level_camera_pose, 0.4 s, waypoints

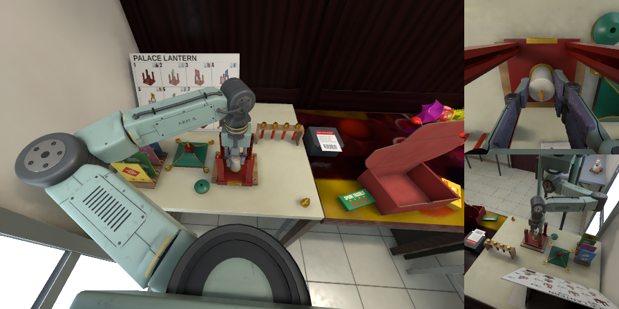R 13 471 359, 0 100 0, -100 0 7, 33. Base. Camera 546, 0 78 63, 100 0 0
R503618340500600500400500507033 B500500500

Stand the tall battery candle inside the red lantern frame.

R503618340501600500400500507048
